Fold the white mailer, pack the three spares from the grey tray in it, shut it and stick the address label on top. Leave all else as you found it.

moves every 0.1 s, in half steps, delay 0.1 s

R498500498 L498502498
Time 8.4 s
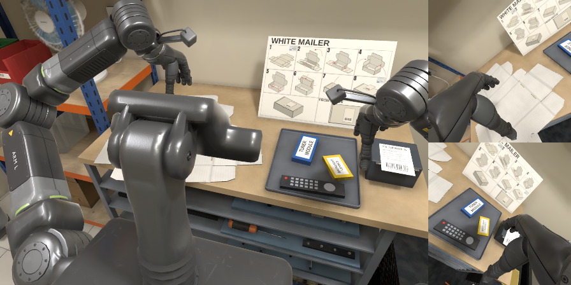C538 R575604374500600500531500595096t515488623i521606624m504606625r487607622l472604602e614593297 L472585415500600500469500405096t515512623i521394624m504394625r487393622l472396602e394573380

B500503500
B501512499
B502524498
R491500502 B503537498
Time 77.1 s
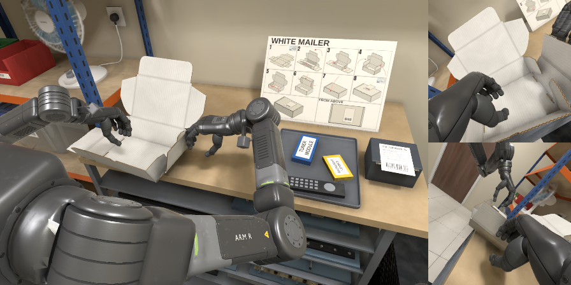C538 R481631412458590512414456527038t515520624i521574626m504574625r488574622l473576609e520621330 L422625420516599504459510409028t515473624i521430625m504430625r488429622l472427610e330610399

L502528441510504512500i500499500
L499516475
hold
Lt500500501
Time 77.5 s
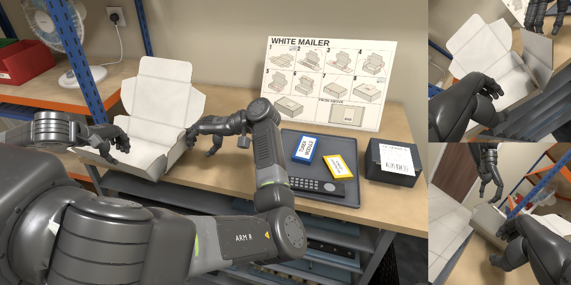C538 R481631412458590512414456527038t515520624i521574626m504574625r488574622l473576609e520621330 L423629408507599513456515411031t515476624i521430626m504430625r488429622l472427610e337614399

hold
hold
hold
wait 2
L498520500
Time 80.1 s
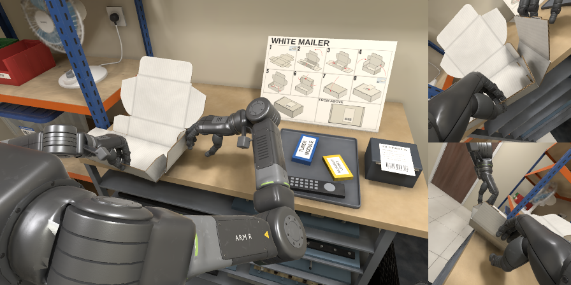C538 R481631412458590512414456527038t515520624i521574626m504574625r488574622l473576609e520621330 L423639408507599512456514411001t515462625i521447626m504446625r487448622l472448609e334617396

Lt504468485i498517492m501507496r501505498
Lt504470486
R505500497502500502500 L505502497500498500500t503470486m500505498r501505498
R512500492 L516502491
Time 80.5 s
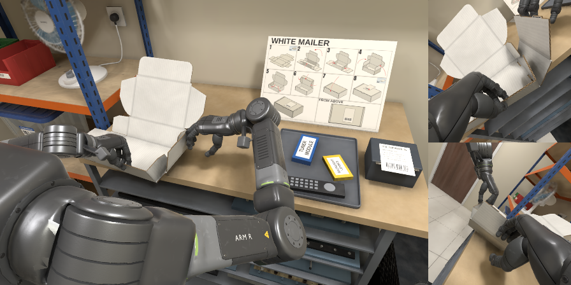C538 R481631412458590512414456527038t515520624i521574626m504574625r488574622l473576609e520621330 L423639408507599513456514411000t518461625i528449625m505448624r488449622l472450609e334617396

R525500487503502505500t500499500r500501500l500501500 L530502486500496500500t500469485m500503499
R537500481503502507500 L541502480500496500500
R545500479502502509500i500501500m500501500 L550502478500496500500i492517492
R548498477504500509500t500499500e517492477 L554502475500496500500
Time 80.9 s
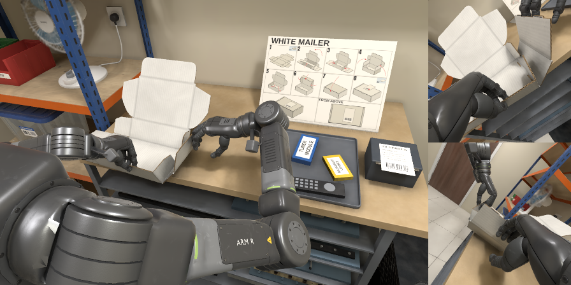C538 R486631410455588514416453527039t515520624i521574626m504574625r488575622l473577610e522621327 L429639406506599513459514410000t517461625i527449625m504448624r487449622l472450609e341619396

R548500477504500509500t500499500m500501500r500501500l500501500 L552502476500494500500
R550498478504500509500i500501500m500501500 L552500476500494500500t504470486i499518492m500505498r501505498
R547500479502500509500t500499500m500501500r500501500l500501500 L552502476500494500500e573506501
R547498479502500509500 L554502477500494500500e574502499
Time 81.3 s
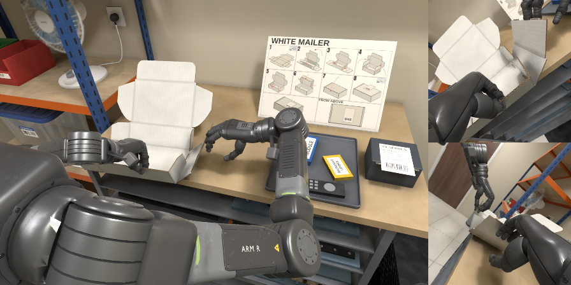C538 R496630406449584517420446526041t515519624i521575626m504575625r488576622l473578610e525620323 L440639401506599513462514409000t515460625i523447626m504448624r488451621l472450609e355622396

R547500479502500509500t500499500i500501500m500501500r500501500l500501500 L552502476500494500500i494520491m501503499r500502499
R547500481503500507500 L550502478500494500500
R540500484501500506500 L545502479
R531500490500498502500 L534502483500496500500
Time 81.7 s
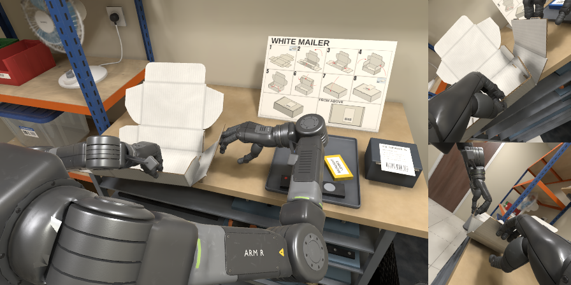C538 R506630402444581518423442525043t515518624i521576626m504576625r487577622l472578610e527619320 L451639397505599514466514407000t516460625i522447626m505448625r487451621l472450609e369623395

R520500494500498500500 L521502488
L507502495
R500500498
hold
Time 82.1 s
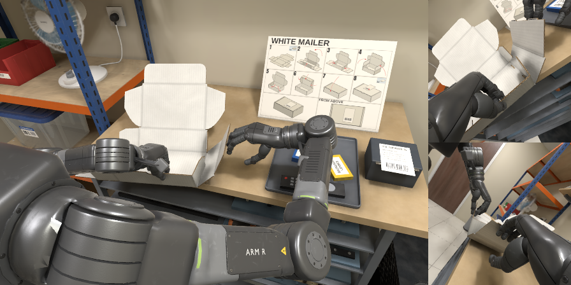C538 R509630401444581518423441524043t515518624i521576626m504576625r487577622l472578610e528617321 L455639395505599514468514407000t516459625i522446626m505448625r487451621l472450609e376624394

hold
L498502500
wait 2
R497500497 L498502502
hold
R497500497
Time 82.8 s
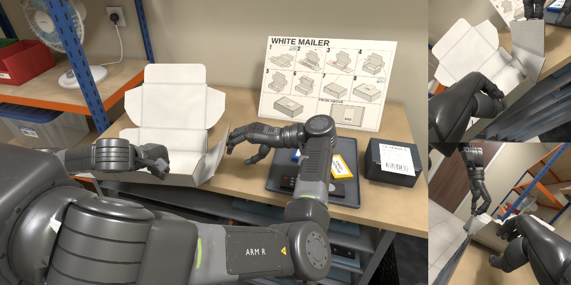C538 R509630401444581518423441524043t515518624i521576626m504576625r487577622l472578610e528617321 L455639395505599514467514407000t516459625i522446626m505448625r487451621l472450609e376624394

hold
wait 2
R500502498 L494504501500504500500
R505502495 L492504500500510500500
R509502496 L489504502498512500500t501471486i498521490m500503498
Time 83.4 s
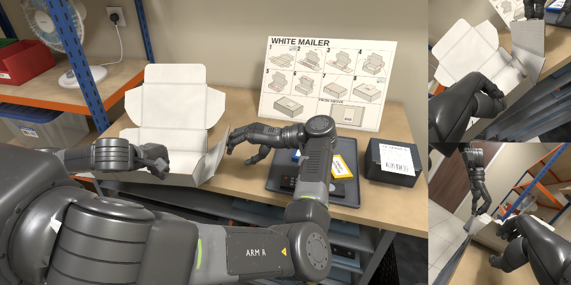C538 R509630400444581518423441524043t515518624i521576626m504576625r487577622l472578610e528617320 L454639395505599514466515407000t516459625i522446627m505448625r487451621l472450609e375624394

R509504496 L489502502498514500500
R507504497 L491502502500514500500
R507502495 L491502502500512500500
R507502495 L491502502500512500500
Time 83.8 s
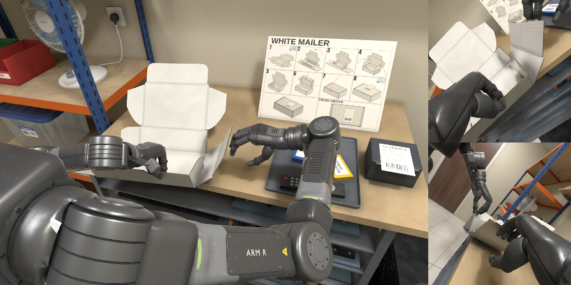C538 R511630400444581518423441524043t515518624i521576626m504576625r487577622l472578610e528617320 L453639396506599513458515410000t515459624i519446626m505448624r487452621l472450609e371623395

R507502497 L491502504500512500500e477490512
R505502497 L491502504500514500500e477488512
R503502497 L491504502500512500500e479492510
hold
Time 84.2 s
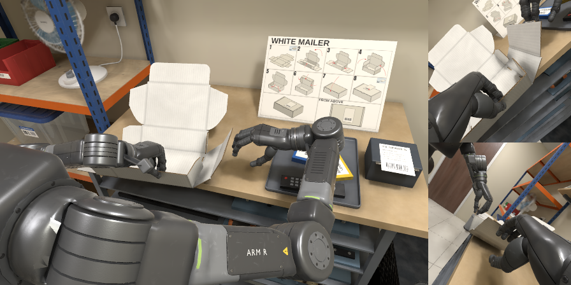C538 R513630399444581518423441524043t515518624i521576626m504576625r487577622l472578610e528616320 L452639397507599512451514414000t515459624i519445626m505448624r487452621l472450609e367622397

R500502498 L496502499500504500500
Lr500500501
hold
hold
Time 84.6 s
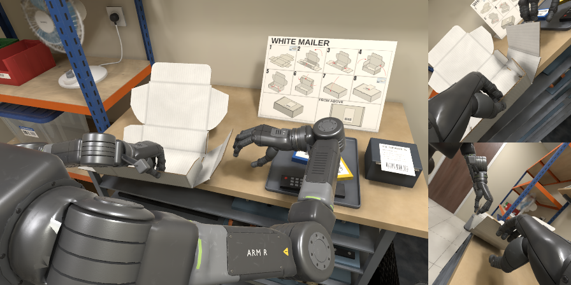C538 R514630399444581518423441524043t515518624i521576626m504576625r487577622l472578610e529617320 L451639397508599513449515416000t515459624i519445626m505448624r487452621l472450609e365621397

L496504501500504500500t504464480i500527487m500505498r501504498
L495504503500508500500t504462478i500528486m500506497r501505498
L493502505498510500500r501504498
L493502505498510502500t503462478i498529485
L493504505500510500500
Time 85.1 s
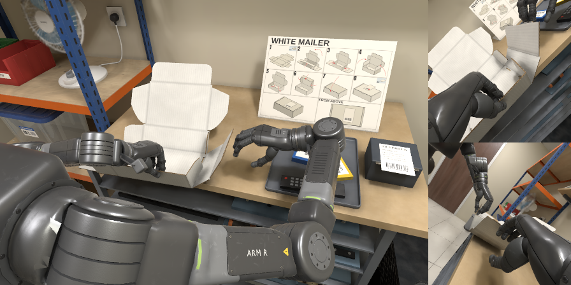C538 R514630399444581518423441524043t515518624i521576626m504576625r487577622l472578610e529616320 L451639397508599512445515417000t516459624i520445627m504449624r488454621l472450609e363621398

L493504503500510500500t502470485i499523490m500504498r500502499
Lt500489496i499508497m500501499r500501500
Lt500501500i500499500m500499500r500499500l500499500
L498504502t500501500m500499500r500498500l500498500
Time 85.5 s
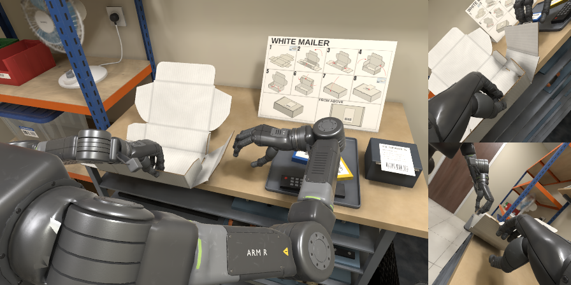C538 R514630399444581518423441524043t515518624i521576626m504576625r487577622l472578610e529616320 L450639398509599511441514421000t516459624i520445627m504449624r488454621l472450609e360620399

Lt500501500i500498500m500498500r500497500l500497500
L498502502t499501499m500497500r500497500l500497500
Lt499503499i500496499m500496500r500496500l500496500
Lm500499500
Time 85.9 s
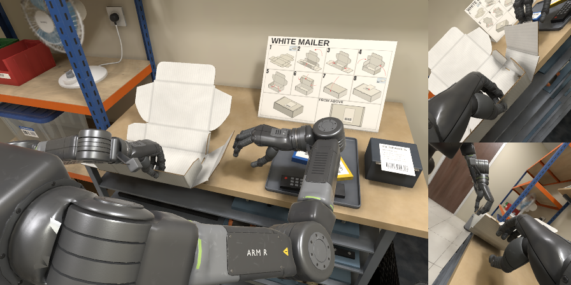C538 R514630399444581518423441524043t515518624i521576626m504576625r487577622l472578610e529617320 L450639398509599511441514421003t516462625i520442627m504446624r488451621l472447609e360620399

Lt500503500i500497500m500499500r500497500l500497500
Lt500504500i500497500m500496501r500491501l500492500
Li500499499r500491501l500493500
Li501500499m500496501l500495500
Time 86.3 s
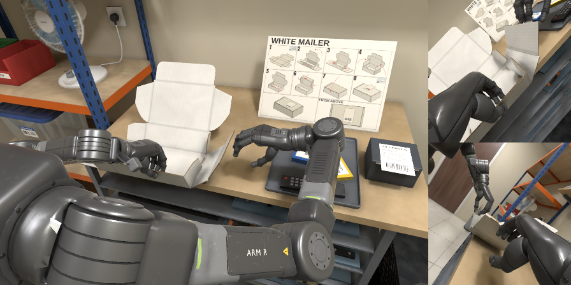C538 R514630399444581518423441524043t515518624i521576626m504576625r487577622l472578610e529616320 L450639398509599511441514421010t516466624i520438626m504443624r488446621l472442609e360620399

Lt500502501i501499500m500496501r500495500l500496500
Lt500503500i500498500m500496500r500496500l500496500
Li500498500m500497500
hold
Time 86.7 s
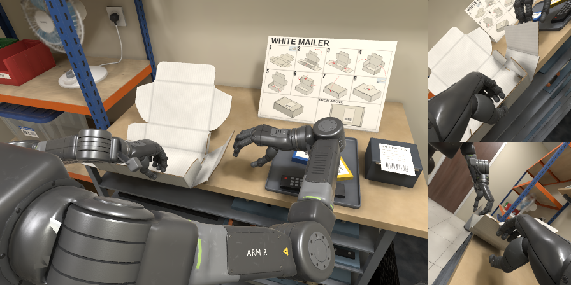C538 R514630399444581518423441524043t515518624i521576626m504576625r487577622l472578610e529616320 L450639398509599511441514421016t515469625i521437625m504438625r488437622l472435609e360620399

Lt500502500i500498500m500497500r500497500l500498500
L496502501t500503500i500497500m500496500r500496500l500497500
L491502502500498502500i500497500m500497500
L489502504498498502500t500505500i500495500m500496500r500495500l500495500
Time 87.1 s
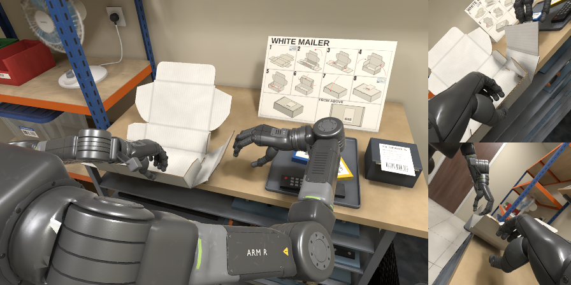C538 R514630399444581518423441524043t515518624i521576626m504576625r487577622l472578610e529616320 L450639398509599511441514421023t515472624i521434625m504434625r488433622l472432609e360620399

L487500503498496502500t500503500i500497500m500498500r500498500l500497500
L487500505498496502500t500506500i500494500m500494500r500495500l500494500
L487502505497496503500t500503500i500498500m500497500r500498500l500497500
L487502505495498503500t500507500i500494500m500494500r500494500l500494500
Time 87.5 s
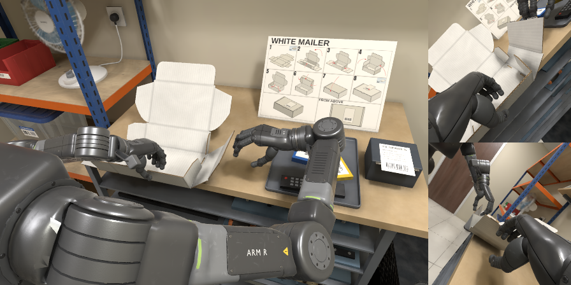C538 R514630399444581518423441524043t515518624i521576626m504576625r487577622l472578610e529616320 L448639399507599510442512419034t515477624i521429625m504429625r488428622l472426609e359620399

L484502507495496503500t500503500i500498500m500498500r500497500l500498500
L482500508496496501500t500507500i500493500m500493500r500493500l500493500
L480502508495496503500t500502500i500498500m500498500r500498500l500498500
L480502508495496503500t500507500i500493500m500493500r500493500l501494500
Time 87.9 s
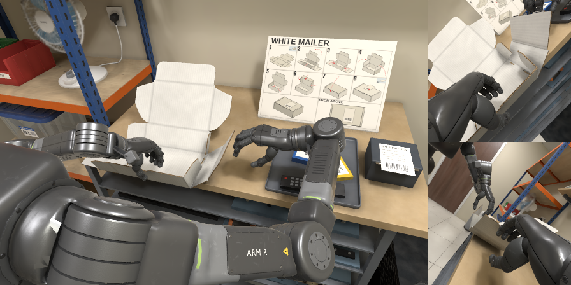C538 R514631399444581518423441524043t515518624i521576626m504576625r487577622l472578610e529616320 L445639401505600507444508417045t515483624i521423625m504423625r488422622l472420610e357619399

L480500508495494503500t500502500i500498500m500498500r500498500l500498500
L479500510495494503500t500507500i500493500m500493500r500493500l500493500
L479502510495494503500t500502500i500498500m500498500r500498500l500498500
L479502510495494503500t500507500i500494500m500494500r500494500l500495499
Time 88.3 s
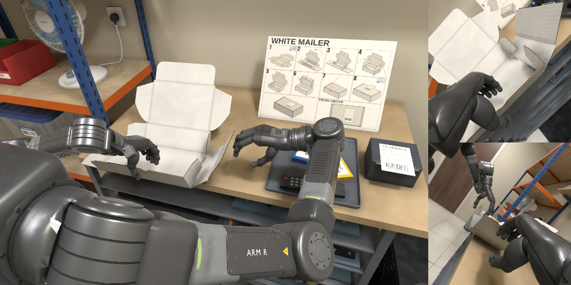C538 R514630399444581518423441524043t515518624i521576626m504576625r487577622l472578610e529616320 L441639403502600503447504415057t515489624i521417625m504417625r488417622l472414610e355619399

L480502508495496503500t500506500i500494500m500494500r500494500l501497499
L487502505495498503500
L494502501
hold
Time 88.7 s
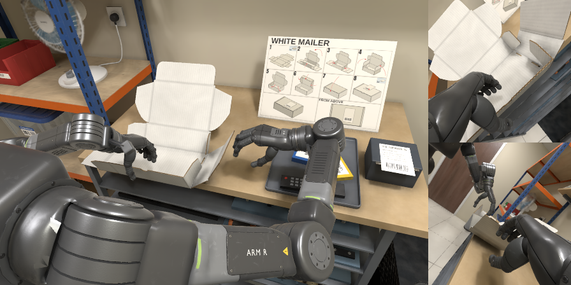C538 R514630399444581518423441524043t515518624i521576626m504576625r487577622l472578610e529616320 L438639404500600500449500414069t515495624i521411625m504411625r488411622l473411609e352619399

hold
hold
R483518513508498522500t500498500i500501500m500501500r500501500l500501500 L498540508e487506493
R472534525512496539500 L501576515e477516483
R475532523509496535500 L499580512e479520481
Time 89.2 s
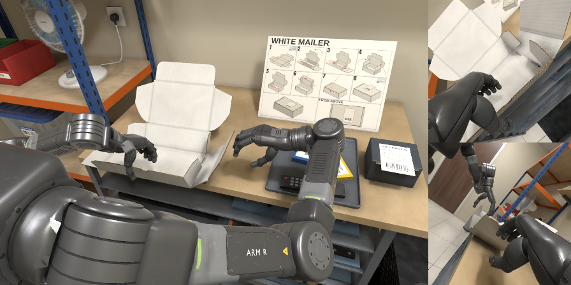C538 R513631400440578519425437523044t515518624i521576626m504576625r487577622l472579610e528617321 L438641404500600500449500414069t515495624i521411625m504411625r488410622l473410609e352619399

L499550506500500500500e490512488
R496500499502500502500 L499524504491498506500
R498500498 L501516506476498515500
L503512513460500524500
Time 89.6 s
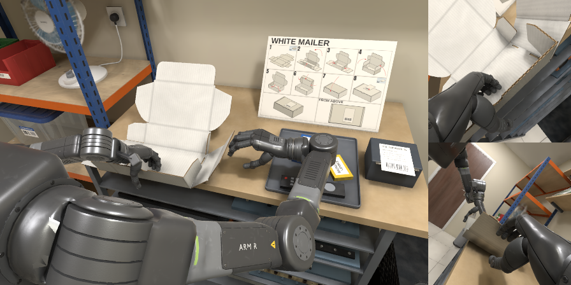C538 R509634403429567521436426519045t515516624i521577626m504577625r487577622l472579610e523620326 L439650407500600499449499414069t515495624i521411625m504412625r488410622l473410609e350621397

L504508519449500530500m500498501
R499504504 L506508522444500535500m500497501
L506508520444500533500i500496500m500496501
L500512510460500524500i500493500m500494501
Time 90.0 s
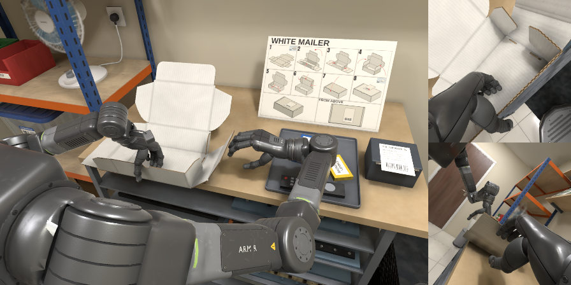C538 R509634402429567521436426519045t515516624i521577626m504577625r487577622l472579610e523620326 L440648409485595472452468418066t515496624i521416625m504415625r488410622l473410609e360616401

L496516501i500490500m500492501
L493518496i500489500m500491501
Li499488500m500490501
Lt500499501i499487500m500490501
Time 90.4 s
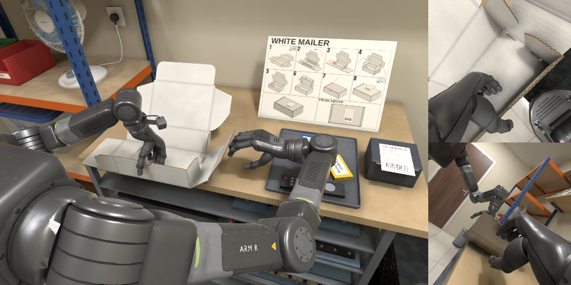C538 R509634402429567521436426519046t515516624i521577626m504577625r487577622l472579610e523620326 L441646410477588458456452424065t515496624i521417625m504415625r488410622l473410609e366614402

Li499486500m500489501
R500502502 Li499485500m500489501
R501502504 Li500484499m500489501
Li500483498m500489500
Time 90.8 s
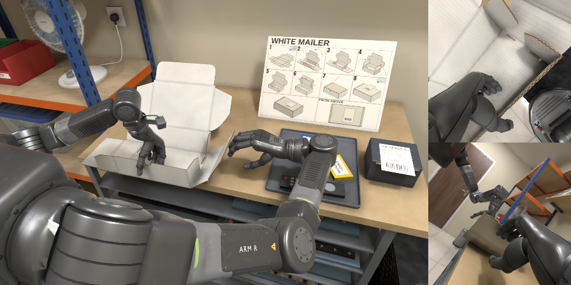C538 R509634402429567521436426519046t515516624i521577626m504577625r487577622l472579610e523620326 L441646410477588458455452424066t515496625i521416626m504413625r488410622l473410609e366614402

Li500482498m500488500
R500504502 Li500481497
Lt500499499
Li500480497m500488500
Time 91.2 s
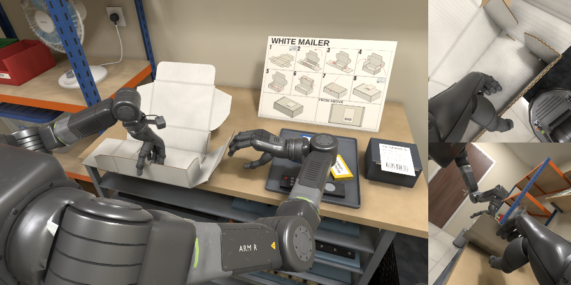C538 R509634402429567521436426519046t515516624i521577626m504577625r487577622l472579610e523620326 L441646410477588458455452424067t515496625i521415626m504412625r488410622l473410609e366614402

Li500480497
Li500479497
Li500479497m500488501
Li500478496
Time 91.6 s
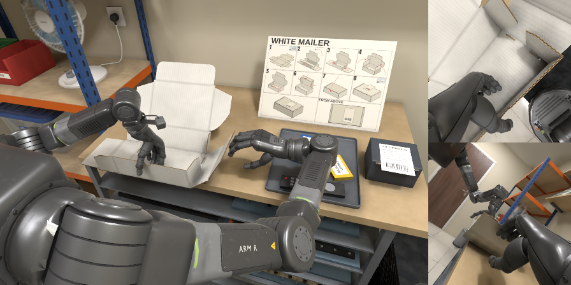C538 R509634402429567521436426519046t515516624i521577626m504577625r487577622l472579610e523620326 L441646410477588458455452424067t515495624i521414626m504411625r488410622l473410609e366614402

R491498506 L494524501495500505500
R467486513 Li500477496
R442474521t500501500
R431466526498500498500 Lt500500501i501476496
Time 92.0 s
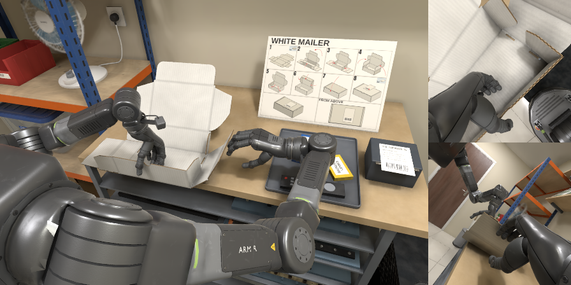C538 R507633403429567521436426519046t515516624i521577626m504577625r487577622l472579610e523620326 L441646410476588458455452424068t515495624i521414625m504411625r488410622l473410609e366614402

R429466528499500496500t500502500i500498500m500499500r500498500l500498500
R427472527499500496500t501507499i500495499m500498499e493508503 Li501476495
R427482527499500496500t501515498i500491499m500496499r500495500l500495500e491508506 Li501475495m500489501
R429490528497500495500t502527493i499485497m500492498 Lt500498500i500491499m500496501r500504500l499501500
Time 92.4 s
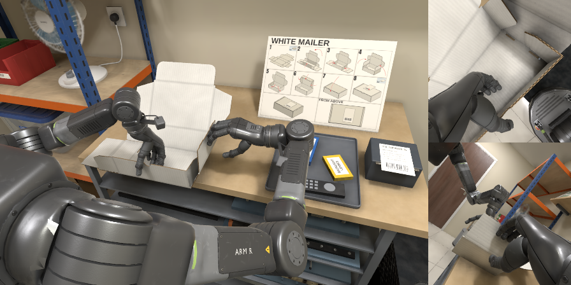C538 R493626407430569520434428519041t515519624i521575625m504575625r487576622l472578610e520623326 L441646410477588458455452424070t515496625i521413626m504410625r488410622l473410609e366614403

R433496527497502493500t502525493i499486497m500492499r500494500l500494500 Lt500494500i500499500m500501500r500506500l499504500
R446504521496502489500t503524490i500485495m500490498 Lt500490500i500503500m500502500
R464510515495500483500t501511496i500491498m500492499r500494500l500494500 L494522499t500493500
R476512509494500478500t500505499m500494499 Lt500494500i500501500m500502501r500505500l500504500
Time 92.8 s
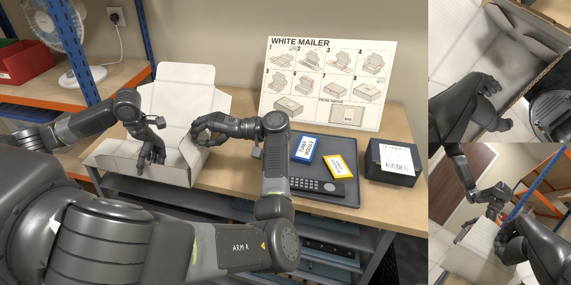C538 R481625412434573519430431521000t517548617i520558622m504566623r488569622l472571610e518625328 L441646411477588458455452424062t515493625i521417625m504414625r488415622l472414609e366614403

R480512506495500476500t499497503i500497500m500498501r500494500l500494500 Lt500496500m500501501
R483514505494500480500t499491505i500500501m500501502 Lt500497500i500499500
R485516505495500485500t499486506i500503502m500502502r500495500l500494500 Lt500498500m500498500
R487520503t499492503i500501501m500501501 Lt500499500
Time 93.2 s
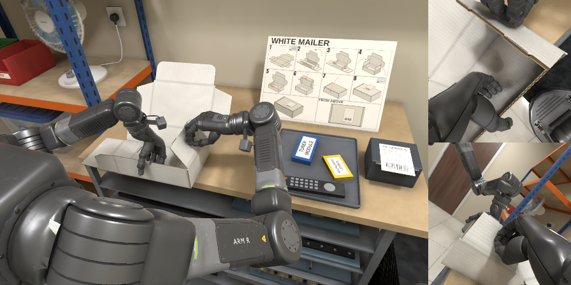C538 R477627413446582516421443523000t516545619i521558623m504560623r488563622l472565610e519622330 L441647411477588458456452424060t515493624i521419625m504417625r488420622l472418609e366614403

R489520504500500502500t501511496i500493498m500496499
R494524501506500520500t503527487i499485494m500492497 Li500497501
R498526500508500528500t503524488i499485494m500492497 Lt500499500
R498522500506500520500t502515493i499489496m500496499
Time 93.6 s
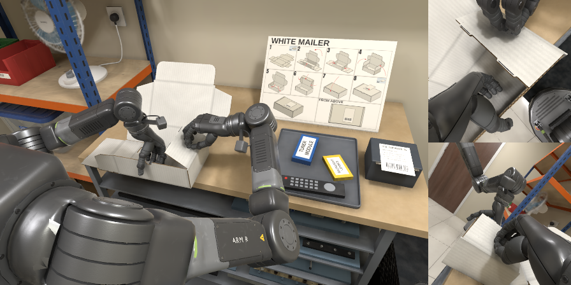C538 R476630414444581517422442523000t516547619i521556623m504557623r488559621l472561610e517624330 L441647411477588458456452424061t515494624i521419625m504417624r488420622l472418609e366614402

Rt502504498i500492498m500500501
Rt501497501i501495499m500501502
Rt499485505i501503502m500504503
Rt499486505
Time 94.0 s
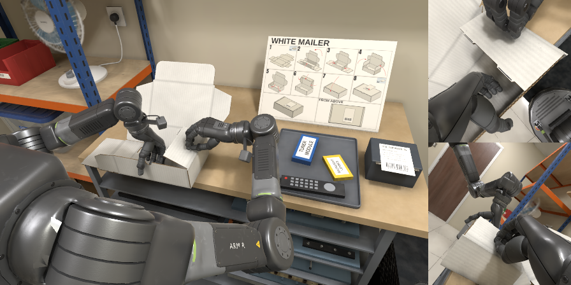C538 R476631414437575519428434521000t516548619i521557624m504555623r488559621l472561610e515626329 L441647411477588458456452424061t515494624i521419625m504417624r488420622l472418609e366614403

Rt499485505m500505503
Rt499483505m500504502
Rt499481506 L491518494499500504500
Rt499480507i500499500 L488522489515500495500
